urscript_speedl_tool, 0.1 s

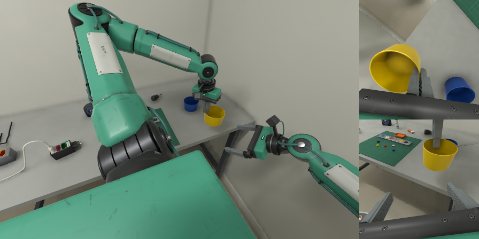R 217 433 357, -65 49 58, 57 -19 80, 110. L 122 412 506, 12 99 4, -79 7 60, 2. Camera 536, 0 68 73, 100 0 0

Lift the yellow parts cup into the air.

speedl(in_tool([0.037, 0.061, 0.084, -0.33, 0.44, 0.37]), a=5) # right
rq_move(0) # right
speedl(in_tool([0.000, 0.000, 0.000, 0.00, 0.00, 0.00]), a=5) # left
rq_move(254) # left
